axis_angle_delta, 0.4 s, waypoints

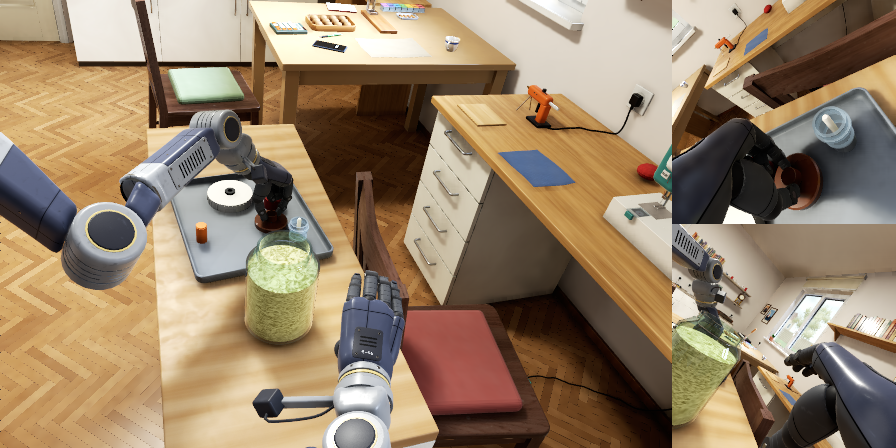R 600 -106 1023, 35 64 -68, 32 60 73, 96, tips 15 -12 123, 21 106 124, 4 106 125, -13 107 122, -28 104 102. L 605 291 916, 0 0 -100, -97 -25 0, 8, tips 15 -30 124, 16 -62 125, 6 -44 73, -9 -40 65, -21 -39 59. Base. Camera 326 -532 1581, 36 70 -62, 92 -37 12

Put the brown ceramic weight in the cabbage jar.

right position: 0.0 0.0 0.0
left position: 0.0 0.0 2.7; gripper: 0.0; thumb: 0.2 -1.8 -0.5; index: 0.3 1.6 -0.6; middle: 0.0 0.0 -0.4; ring: 0.0 0.0 -0.4; little: 0.1 0.0 -0.4
